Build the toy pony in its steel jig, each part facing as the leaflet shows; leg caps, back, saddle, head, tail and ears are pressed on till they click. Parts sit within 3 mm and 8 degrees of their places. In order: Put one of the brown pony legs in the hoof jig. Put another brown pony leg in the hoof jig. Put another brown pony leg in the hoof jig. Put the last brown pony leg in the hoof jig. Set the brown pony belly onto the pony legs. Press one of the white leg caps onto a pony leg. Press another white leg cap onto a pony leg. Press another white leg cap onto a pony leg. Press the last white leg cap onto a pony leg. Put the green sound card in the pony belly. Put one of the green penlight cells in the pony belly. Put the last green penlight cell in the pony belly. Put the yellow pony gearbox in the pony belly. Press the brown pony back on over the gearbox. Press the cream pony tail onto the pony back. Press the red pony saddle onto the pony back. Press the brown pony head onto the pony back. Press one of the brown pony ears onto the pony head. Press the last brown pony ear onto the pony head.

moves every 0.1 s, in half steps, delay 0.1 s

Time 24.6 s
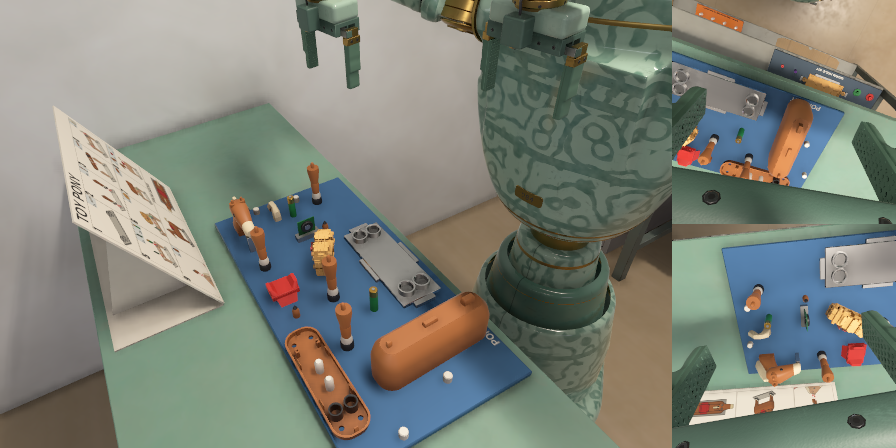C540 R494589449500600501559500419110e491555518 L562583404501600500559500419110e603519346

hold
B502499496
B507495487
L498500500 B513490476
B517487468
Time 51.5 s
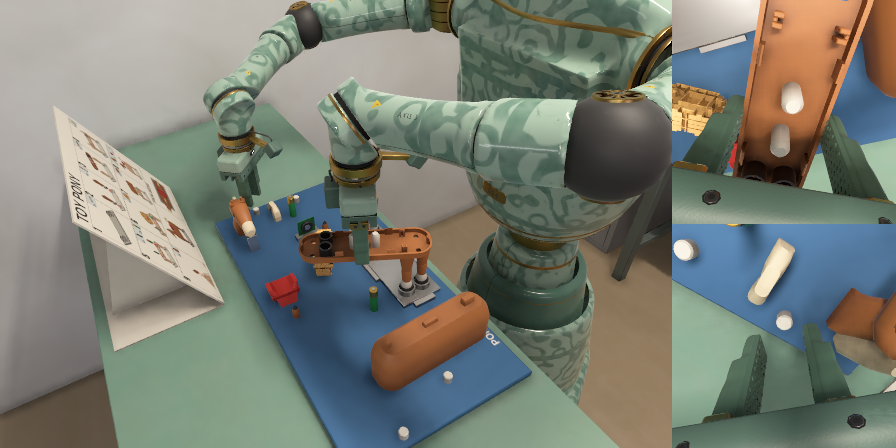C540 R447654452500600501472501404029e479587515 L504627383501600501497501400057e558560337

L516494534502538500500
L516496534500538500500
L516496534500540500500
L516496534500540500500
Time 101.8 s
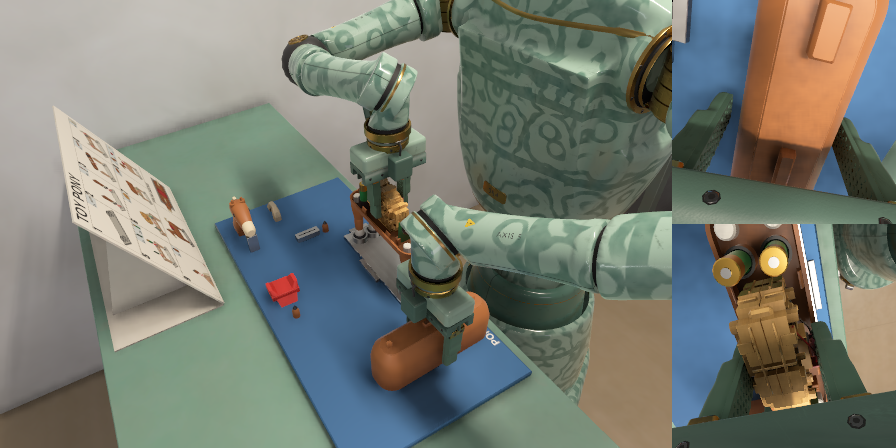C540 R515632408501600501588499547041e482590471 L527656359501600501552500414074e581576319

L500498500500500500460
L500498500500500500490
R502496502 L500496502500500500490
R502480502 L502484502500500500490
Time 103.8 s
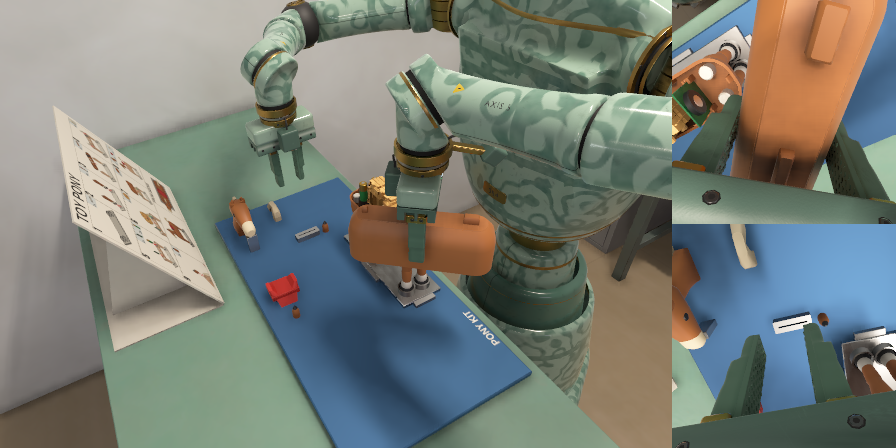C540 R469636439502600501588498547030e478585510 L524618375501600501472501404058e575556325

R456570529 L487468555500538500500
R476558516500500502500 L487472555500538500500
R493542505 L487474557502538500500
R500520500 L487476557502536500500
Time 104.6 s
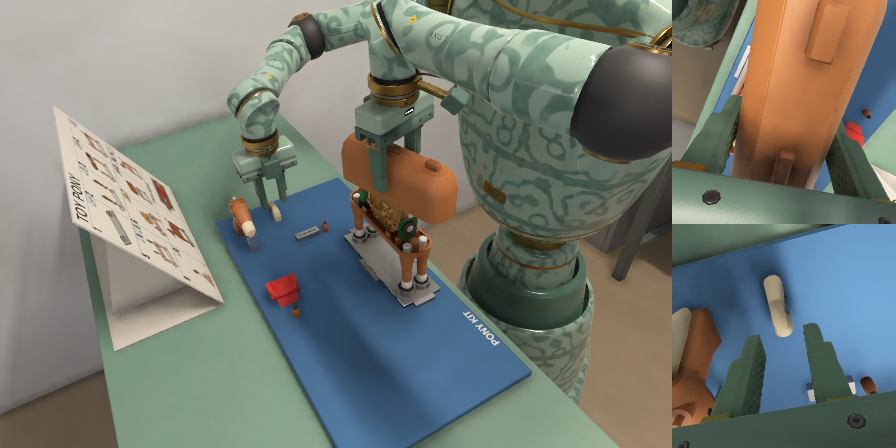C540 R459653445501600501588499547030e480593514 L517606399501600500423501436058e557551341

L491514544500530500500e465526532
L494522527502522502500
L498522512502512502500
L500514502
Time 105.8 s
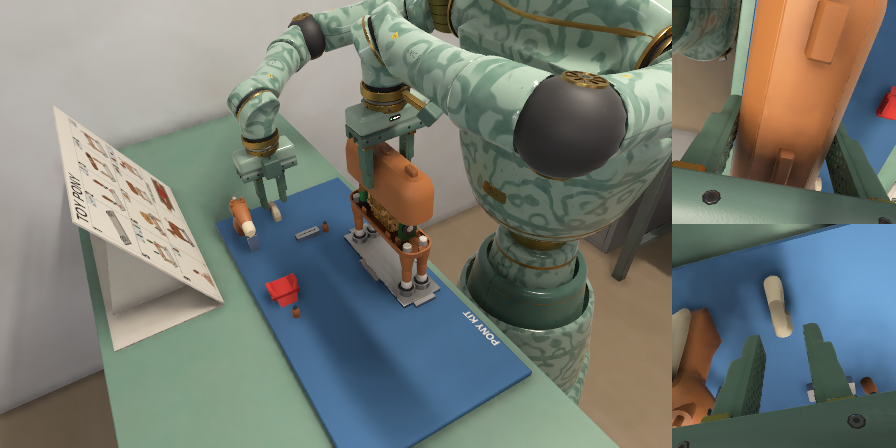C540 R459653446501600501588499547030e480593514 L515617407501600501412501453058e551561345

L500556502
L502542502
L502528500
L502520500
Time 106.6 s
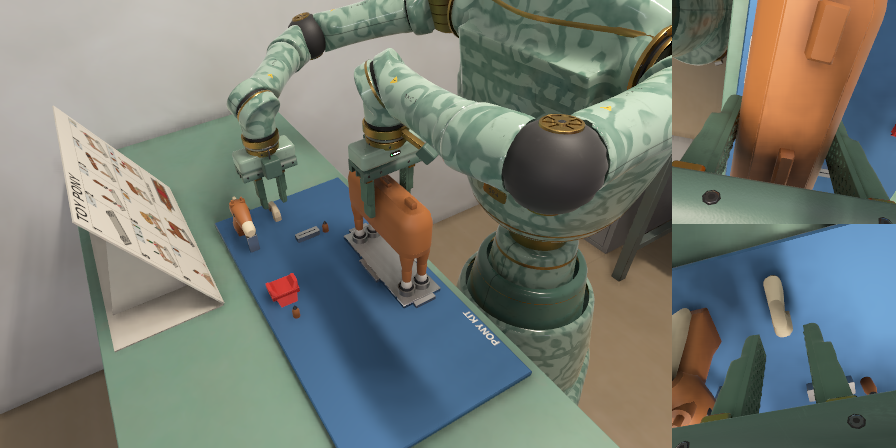C540 R459653446501600501588499547030e480593514 L515629407501600500412501452058e550569345

hold
hold
R500518500 L502504500500500500500
R500538500 L502500500
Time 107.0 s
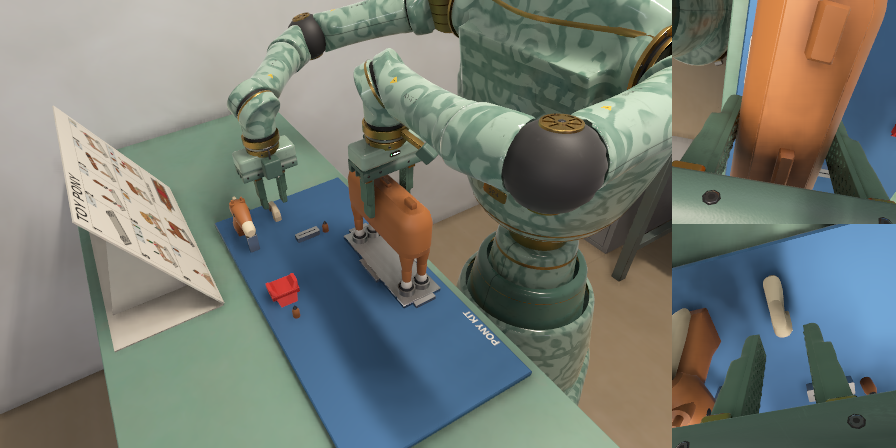C540 R459654446501600501588499547030e480594514 L515629407501600500412501452058e550569345

R500546500
R500538500
R502522500
hold
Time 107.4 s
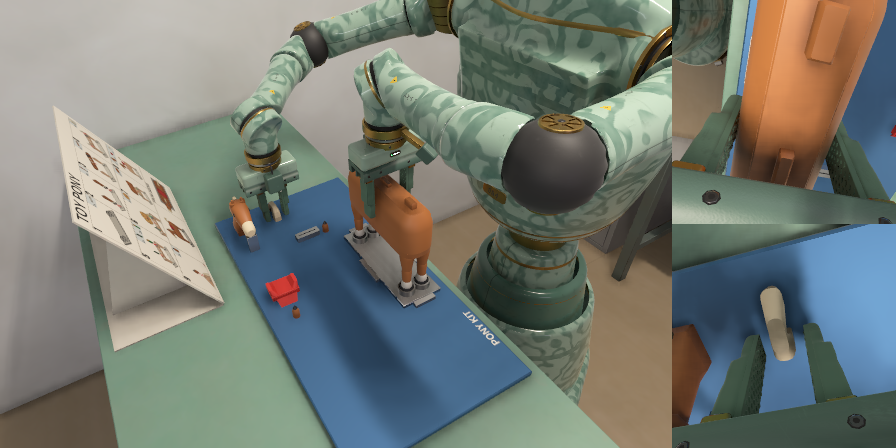C540 R459662446501600501588499547030e481597513 L515629407501600500412501452058e550569345

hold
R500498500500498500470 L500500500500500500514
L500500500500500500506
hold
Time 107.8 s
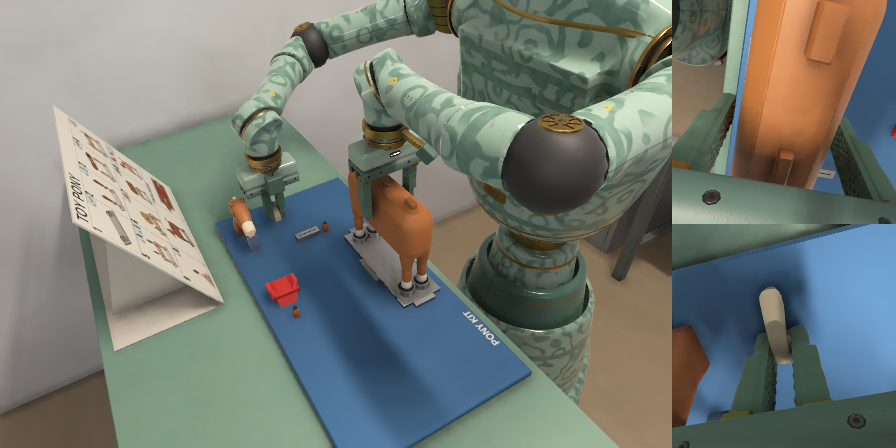C540 R459662445501600501588499548013e481597513 L515629407501600500412501452064e550569345

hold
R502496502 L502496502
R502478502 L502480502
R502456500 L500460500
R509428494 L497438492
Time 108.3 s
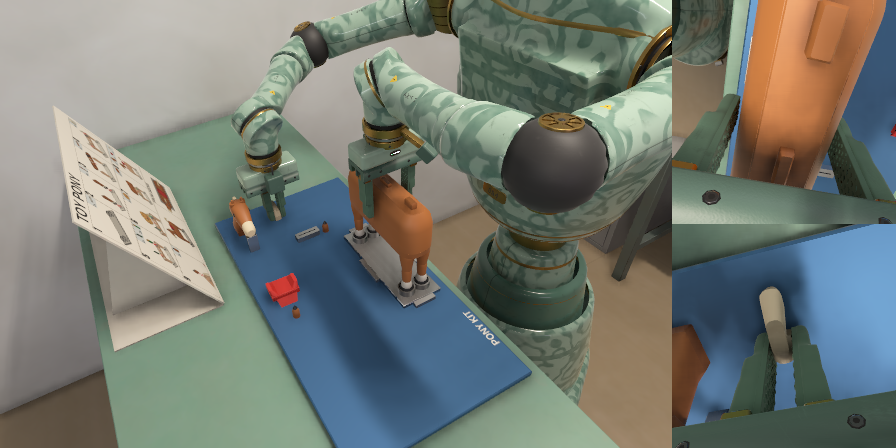C540 R459661446501600501588499548014e481597513 L515628407501600500412501452064e550568345

R519410493 L493426485500502498500e511458494
R536400486 L486434466
R551404477502502500500 L477454449500502500500
R566412469 L468478428
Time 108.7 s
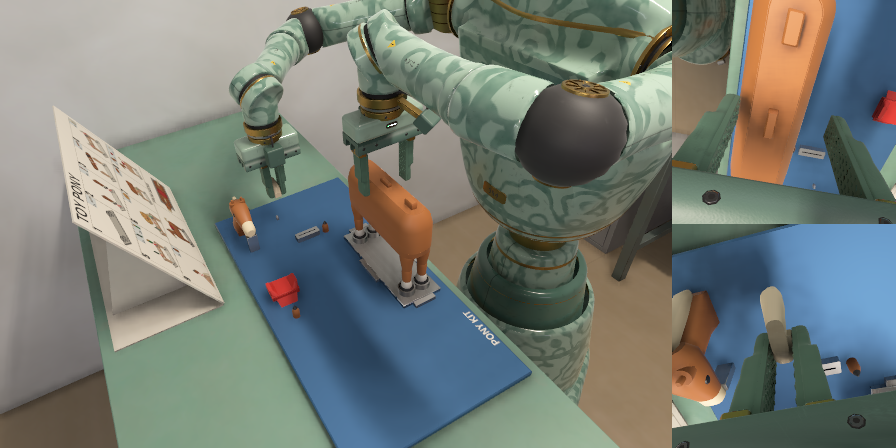C540 R464641443500600501588499548014e478587513 L513613402502600500412501453064e553560342

R575420465502500500500 L462500415500502500500
R585428464 L457520410
R589434461 L456530408500502500500
R593440460 L458538408
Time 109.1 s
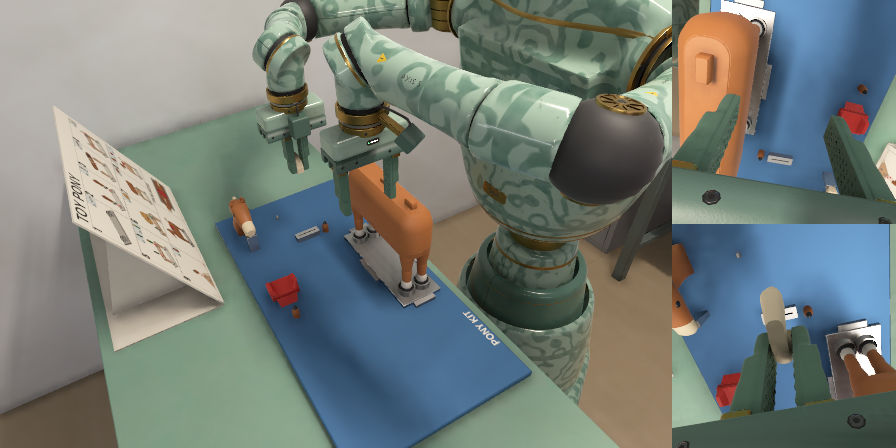C540 R478627437500600502588500547014e477581508 L506613387502600501411502455064e557563337

R592444458 L459542409498502502500
R589450461 L462548419
R582460466 L468548430498502502500
R561478476500502500500 L480544455
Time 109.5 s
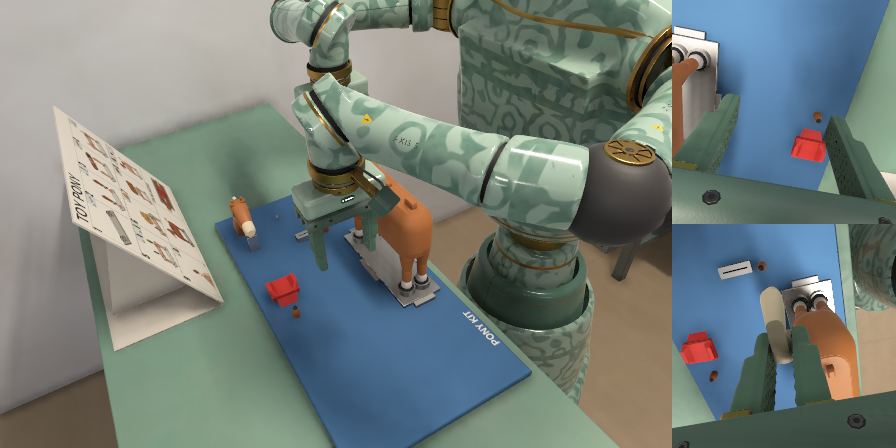C540 R498614428500600502588500547014e476575492 L496623367502600501410502456064e560574333

R538494484 L490536477
R519502493 L497520494
L498506500
hold
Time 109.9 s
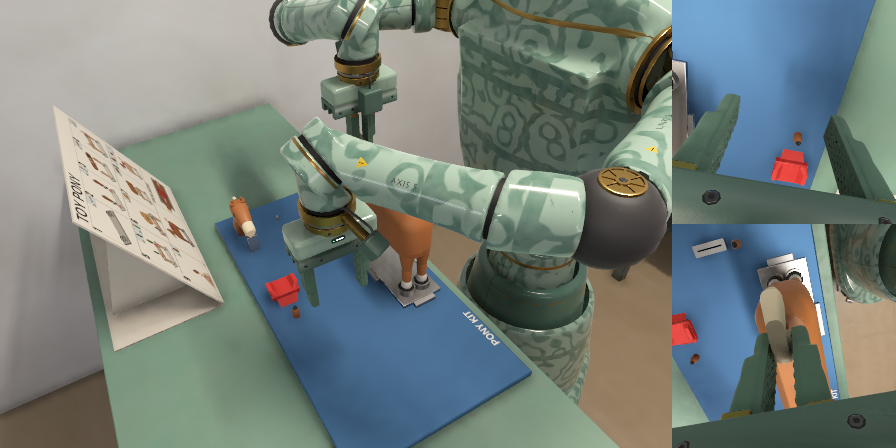C540 R505612425500600502589500546014e476576487 L494629362501600501410501456064e560577333

R500498500
R500500500
R500508500500498500500
R500518502
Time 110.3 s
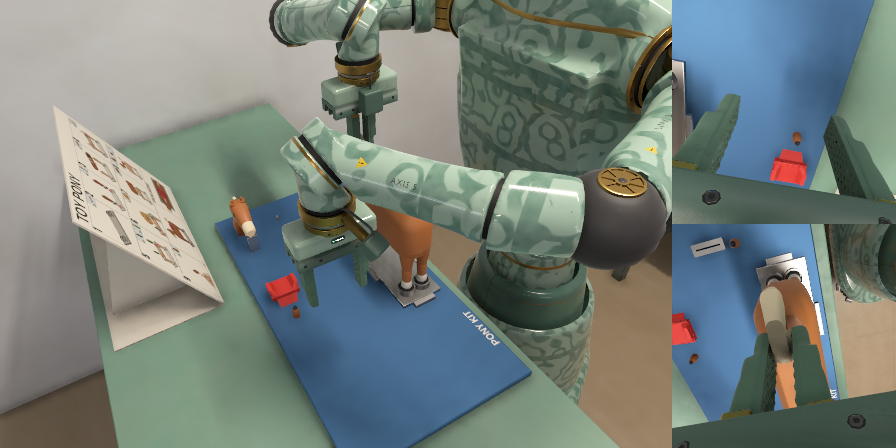C540 R505613425500600502588499547014e476576487 L494629362501600501410501456064e560577333

R500520502
R500518500
R502516500
R502514500
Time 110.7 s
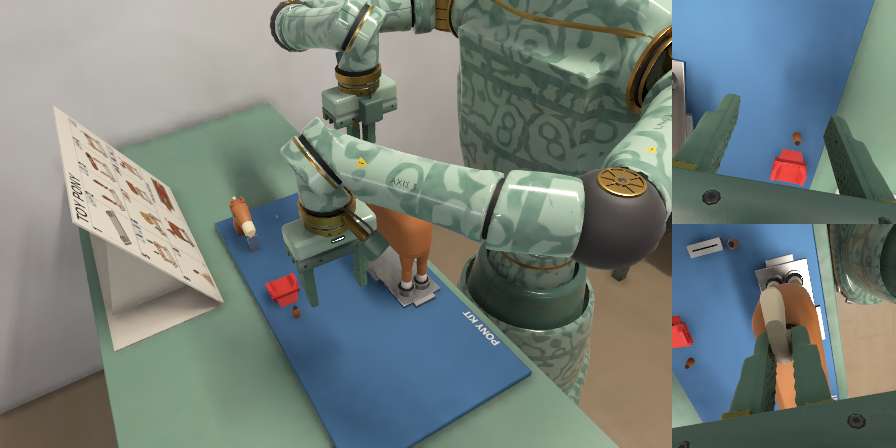C540 R505617425500600502588499547014e476579488 L494629362501600501410501456064e560577333

hold
R500504502
hold
R500504500
hold
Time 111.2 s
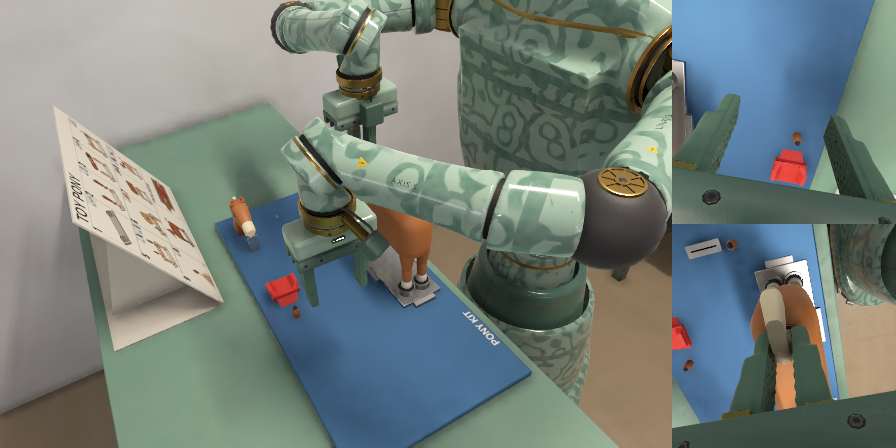C540 R505618425499600502588500547014e476579488 L494629362501600501410501456064e560577333

R500502500
R500500500500500498514
R500500500500500498507
hold
hold
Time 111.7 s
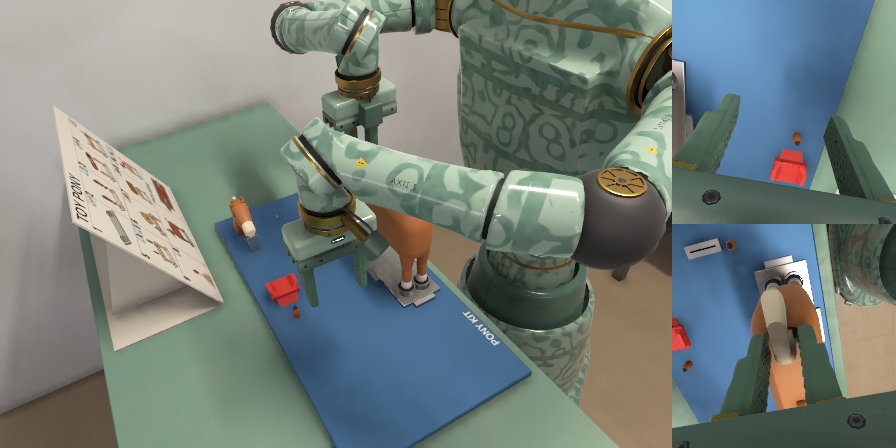C540 R505618425500600502588499547021e476579488 L494629362501600501410501456064e560577333

R502494502 L500500502500500500504
R502480502 L492506511
R498462500 L480514524
R485450505 L466524540
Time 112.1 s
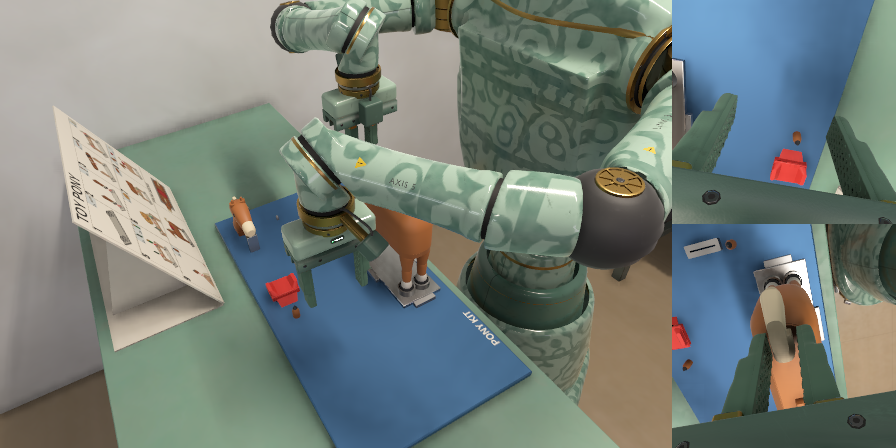C540 R505616425500600502588499547021e476578488 L493630363501600501410501456068e559578334

R467450507 L454534554
R441472514 L446540564
R418500520500500500529 L442542568
R404524522 L442544568
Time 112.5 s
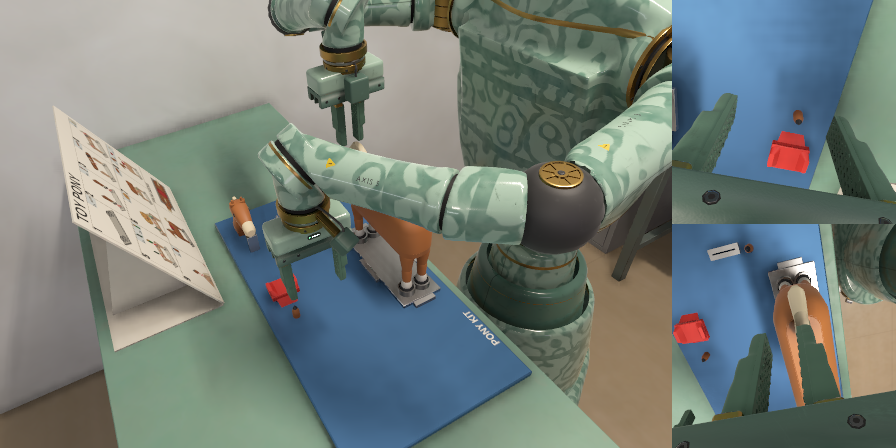C540 R496608426501600502588499547021e476571494 L483638375501600501410502456068e547583349

R402540522 L442546568
R404548522 L447544561
R405552524 L454540554
R406556522 L468532538
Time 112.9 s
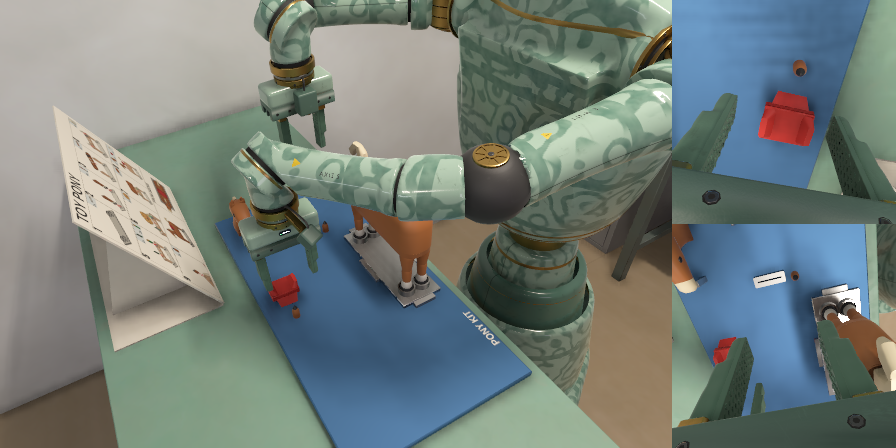C540 R475616431501600502588498547050e476574502 L471647388502600501410502456068e539588369

R406558522498500502500 L480524524
R408558521 L491514510
R410558521
R416558518
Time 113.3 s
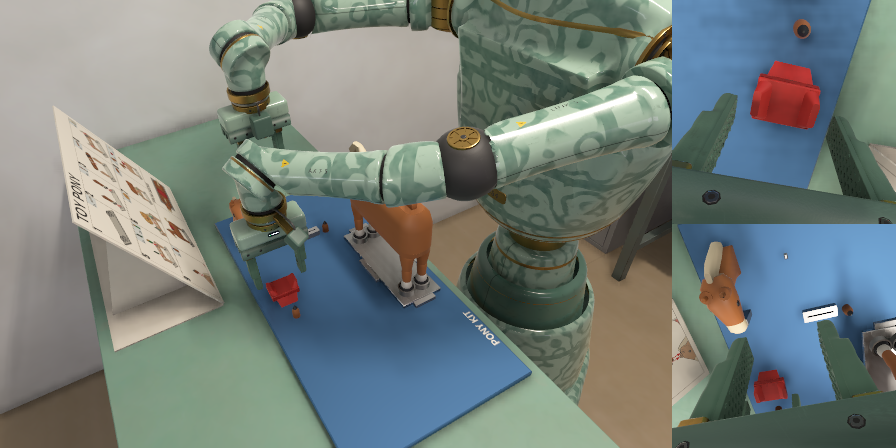C540 R456628436501600502588498547050e476579504 L467652392501600501410501456068e537589376

R424554517 L500498500
R445546511498498500500
R467532507
R486518502
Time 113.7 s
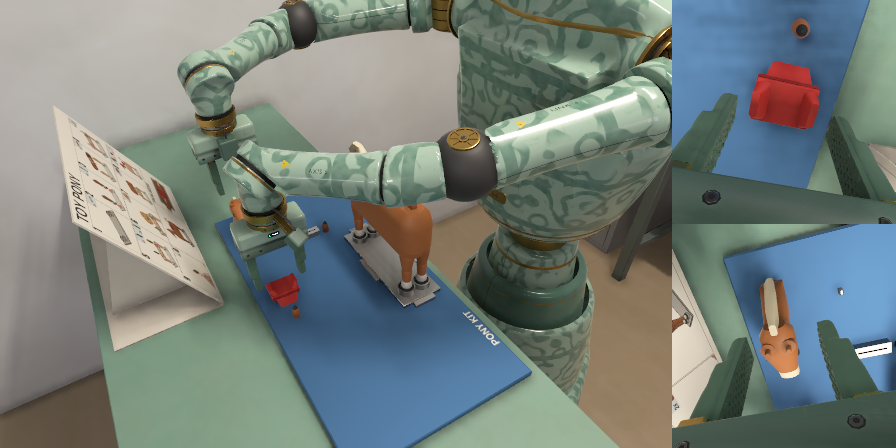C540 R442639439502600501588498548050e476583501 L467652392501600501410501456068e537589376

hold
hold
hold
hold
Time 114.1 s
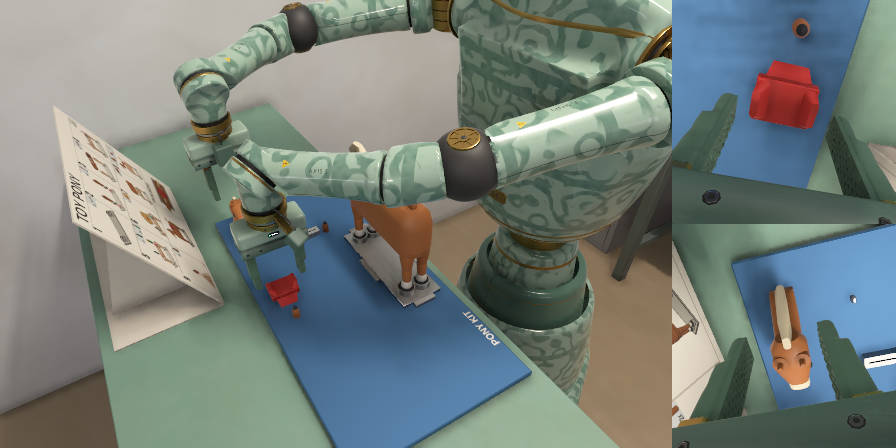C540 R441640439501600501588498548050e476584501 L467652392501600501410501456068e537589376

hold
R502498500
R504498497
hold
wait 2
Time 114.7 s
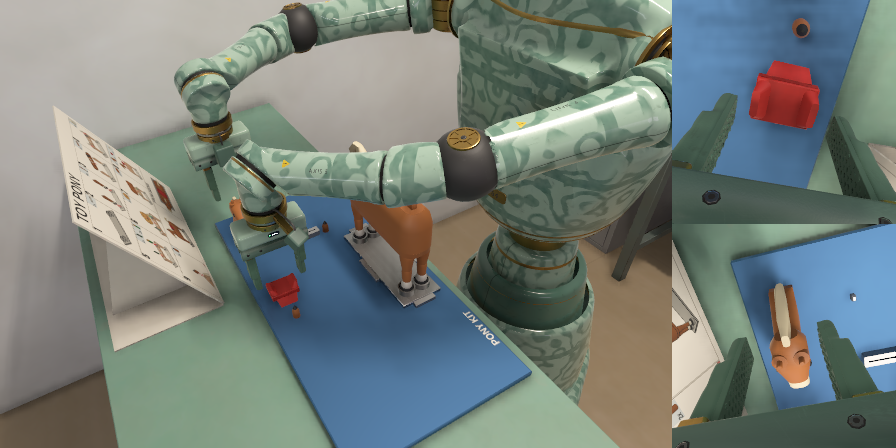C540 R441640439501600501588499548050e476584501 L467652392501600501410501456068e537589376

L500514502
L500528502
L502534502
L502528498
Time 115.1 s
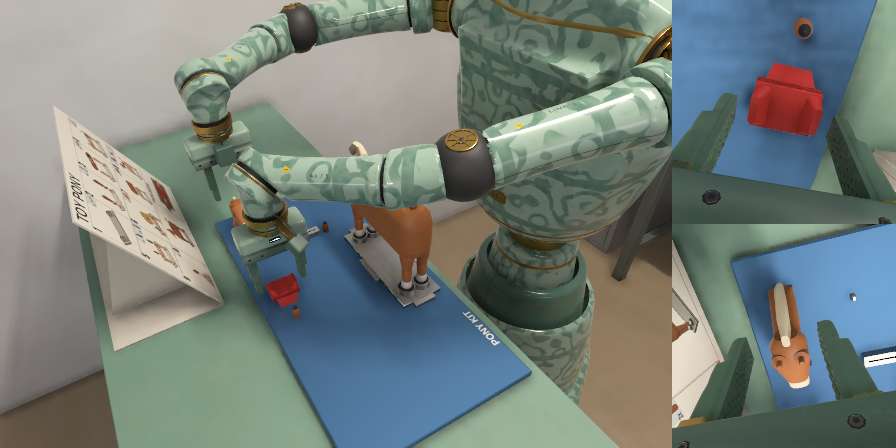C540 R441640439501600501588498548050e476584501 L467656392501600501410501456068e537591378

L502516498
L500504500
hold
L500498502500502500460
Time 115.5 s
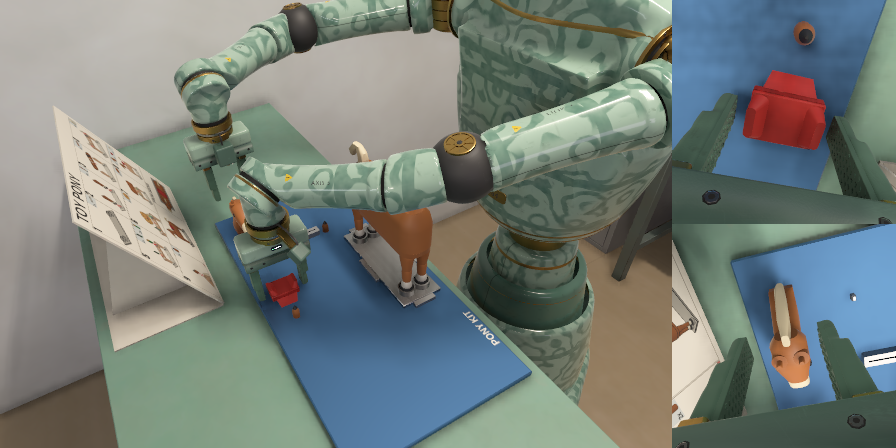C540 R441640439501600501588499548050e476584501 L467659392501600501410501456068e537592379

L502498500500502500460
L502498500500500500460
L502500500500498500490
L500496502500500500490
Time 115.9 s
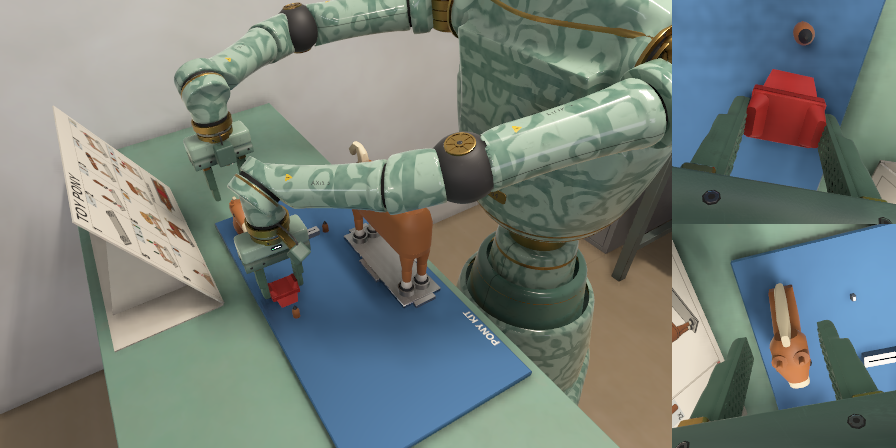C540 R441640439501600501588498548050e476584501 L467659392501600501410501456050e537592379

L500482502500502500490
L500468500
L502458500500512500500
L504452499500522500500
